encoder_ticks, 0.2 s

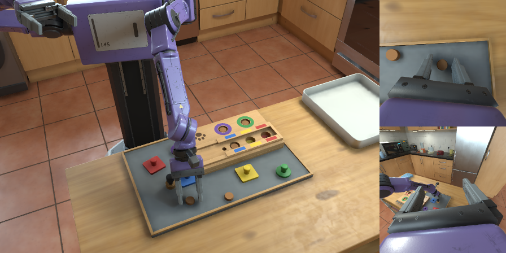R joints 145 80 76 138 -81 -41 -143, 435 -124 480, 74 66 -15, 67 -72 18, 94. L joints 113 -19 -16 67 47 -20 167, 721 184 35, 55 1 -84, 3 -100 0, 48. Torso joints 688. Camera 1353 145 901, -74 6 -67, 12 99 -4
3698,2959,2918,3616,1124,1583,423,94,3334,1827,1869,2815,2584,1821,3952,48,688

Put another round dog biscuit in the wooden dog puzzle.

3698,2959,2918,3616,1124,1583,423,94,3334,1827,1869,2815,2584,1821,3952,25,688
